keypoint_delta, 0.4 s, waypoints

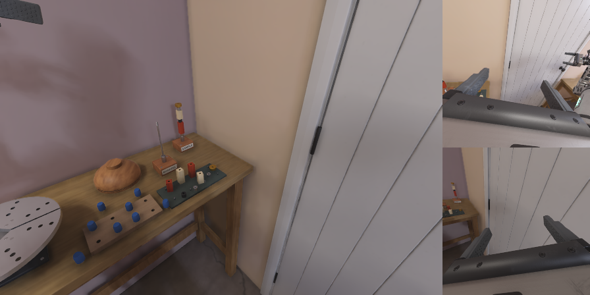R 462 88 43, 3 18 98, 90 -43 6, 110. L -208 -15 229, 89 20 41, 41 3 -91, 110. Base. Head 22 32. Camera 469, 0 52 85, 100 0 0

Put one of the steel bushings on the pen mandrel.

R500499500 L500500500500500500500500499 B524498430
